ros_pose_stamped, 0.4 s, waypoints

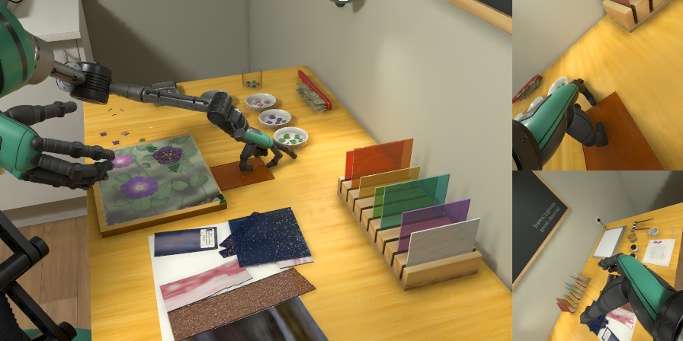R 491 17 453, 33 90 -30, 88 -40 -24, 96, tips 15 -12 123, 21 106 124, 4 106 125, -13 107 122, -28 104 102. L 419 619 -3, -3 -5 -100, -66 -75 5, 78, tips 16 -21 106, 17 -73 107, 4 -153 102, -10 -40 66, -21 -39 59. Camera 1001 -409 816, -41 71 -57, 87 49 -2
right_pose: {position: {x: 0.4911, y: 0.0172, z: 0.4533}, orientation: {x: -0.714, y: -0.373, z: -0.437, w: 0.400}}
right_gripper: {position: 0.0960}
right_thumb: {thumb_x: 0.0149, thumb_y: -0.0120, thumb_z: 0.1231}
right_index: {index_x: 0.0211, index_y: 0.1056, index_z: 0.1242}
right_middle: {middle_x: 0.0039, middle_y: 0.1063, middle_z: 0.1253}
right_ring: {ring_x: -0.0126, ring_y: 0.1067, ring_z: 0.1216}
right_little: {little_x: -0.0281, little_y: 0.1044, little_z: 0.1022}
left_pose: {position: {x: 0.4185, y: 0.6193, z: -0.0029}, orientation: {x: 0.936, y: -0.350, z: -0.004, w: 0.026}}
left_gripper: {position: 0.0775}
left_thumb: {thumb_x: 0.0161, thumb_y: -0.0208, thumb_z: 0.1063}
left_index: {index_x: 0.0168, index_y: -0.0735, index_z: 0.1073}
left_middle: {middle_x: 0.0045, middle_y: -0.1533, middle_z: 0.1018}
left_ring: {ring_x: -0.0098, ring_y: -0.0403, ring_z: 0.0660}
left_little: {little_x: -0.0214, little_y: -0.0391, little_z: 0.0594}

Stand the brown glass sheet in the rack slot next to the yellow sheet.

right_pose: {position: {x: 0.4912, y: 0.0174, z: 0.4535}, orientation: {x: -0.714, y: -0.373, z: -0.437, w: 0.400}}
left_pose: {position: {x: 0.4121, y: 0.6117, z: -0.0051}, orientation: {x: 0.936, y: -0.350, z: -0.005, w: 0.028}}
left_gripper: {position: 0.0768}
left_thumb: {thumb_x: 0.0162, thumb_y: -0.0209, thumb_z: 0.1063}
left_index: {index_x: 0.0168, index_y: -0.0730, index_z: 0.1078}
left_ring: {ring_x: -0.0099, ring_y: -0.0410, ring_z: 0.0659}
left_little: {little_x: -0.0212, little_y: -0.0392, little_z: 0.0594}
